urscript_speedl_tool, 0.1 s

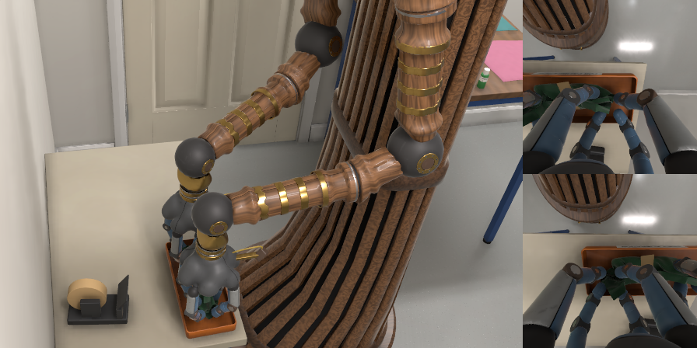R -46 1168 1023, 0 100 0, -48 0 -87, 27, tips 0 -23 179, 25 2 180, 0 23 179, -23 0 179. L -1 1170 871, 0 100 1, 88 0 -48, 27, tips 0 23 179, 38 -2 185, 0 -23 179, -23 0 179. Base. Camera 1213, 7 67 74, 99 -10 0

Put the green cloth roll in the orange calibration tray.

speedl(in_tool([0.004, -0.060, -0.132, 0.00, 0.00, 0.00]), a=5) # right
rq_move(220) # right
set_thumb([0.000, 0.000, 0.000]) # right
set_index([-0.018, -0.012, -0.010]) # right
set_middle([0.000, 0.000, 0.000]) # right
set_ring([0.000, 0.000, 0.000]) # right
speedl(in_tool([0.007, 0.053, -0.127, 0.00, 0.00, 0.00]), a=5) # left
rq_move(220) # left
set_thumb([0.000, 0.000, 0.000]) # left
set_index([-0.072, 0.011, -0.025]) # left
set_middle([0.000, 0.000, 0.000]) # left
set_ring([0.000, 0.000, 0.000]) # left
set_base([0.000, 0.000, 0.00])
